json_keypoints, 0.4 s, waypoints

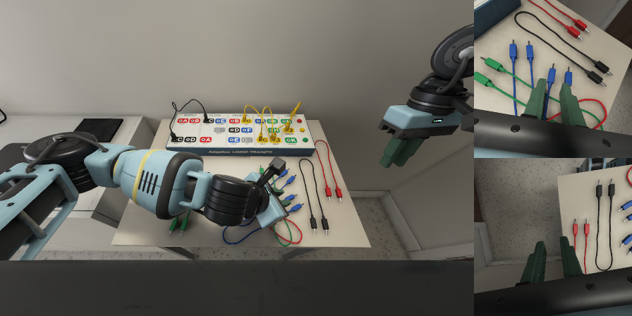R 415 -350 958, -29 -3 -96, -9 100 -1, 22. L 372 -119 847, 29 -65 -70, -91 -41 0, 22. Base. Head 0 54. Camera 200 0 1263, 59 0 -81, 0 -100 0
{"right": {"points": [450.2, -346.3, 1072.8, 417.0, -370.9, 958.2, 413.1, -329.4, 958.0]}, "left": {"points": [336.9, -41.1, 931.5, 352.9, -127.8, 847.4, 390.9, -110.6, 847.3]}, "base": [0.0, 0.0, 0.000], "head": [0.001, 0.942]}

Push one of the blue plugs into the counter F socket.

{"right": {"points": [450.2, -346.5, 1072.5, 417.0, -371.1, 957.9, 413.0, -329.6, 957.7]}, "left": {"points": [351.5, -67.3, 897.7, 368.3, -153.8, 813.6, 406.1, -136.3, 813.5]}, "base": [0.0, -0.1, 0.000]}
